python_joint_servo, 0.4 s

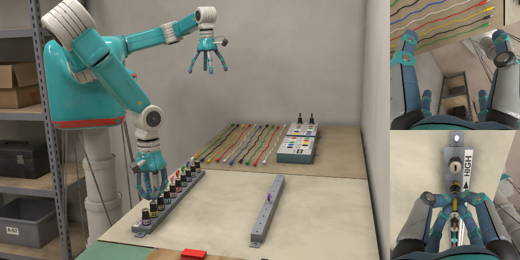R joints 19 115 -70 127 81 -36 -82, 191 -527 76, -1 -1 -100, -33 95 -1, 6, tips 0 -10 121, 10 0 122, 0 9 122, -10 0 121. L joints 94 41 -64 90 -80 101 -19, 458 110 342, 0 0 -100, 0 -100 0, 126, tips 0 73 123, 73 0 123, 0 -73 123, -73 0 123. Torso joints 517. Base. Camera 185 -1582 498, 12 97 -23, 99 -13 -5
right.servo_j([0.329, 2.012, -1.225, 2.217, 1.412, -0.626, -1.427])
right.gripper.move(0.006)
right.move_thumb(0.000, -0.010, 0.121)
right.move_index(0.010, 0.000, 0.122)
right.move_middle(0.000, 0.009, 0.122)
right.move_ring(-0.010, 0.000, 0.121)
left.servo_j([1.638, 0.714, -1.115, 1.578, -1.395, 1.769, -0.339])
left.gripper.move(0.126)
left.move_thumb(0.000, 0.073, 0.123)
left.move_index(0.073, 0.000, 0.123)
left.move_middle(0.000, -0.073, 0.123)
left.move_ring(-0.073, 0.000, 0.123)
torso.move(0.517)
base.move(0.000, 0.000, 0.000)

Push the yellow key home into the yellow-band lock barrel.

right.servo_j([0.318, 1.971, -1.233, 2.190, 1.382, -0.621, -1.411])
right.gripper.move(0.000)
right.move_thumb(0.000, -0.001, 0.116)
right.move_index(-0.006, 0.000, 0.112)
right.move_middle(0.000, -0.006, 0.112)
right.move_ring(0.004, 0.000, 0.113)
left.servo_j([1.641, 0.709, -1.116, 1.571, -1.395, 1.770, -0.340])
